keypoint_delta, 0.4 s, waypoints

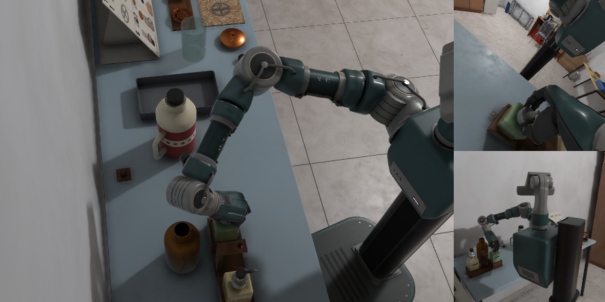R 73 1216 551, -1 100 1, 97 1 25, 28, tips 14 25 124, 24 68 125, 6 67 125, -10 43 56, -22 42 51. Base. Camera 1357, 5 85 52, 100 -6 0

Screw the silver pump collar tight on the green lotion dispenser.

R499503500515499510487499486t508533488i497482494m500485494r500500500l501499501 B500500500
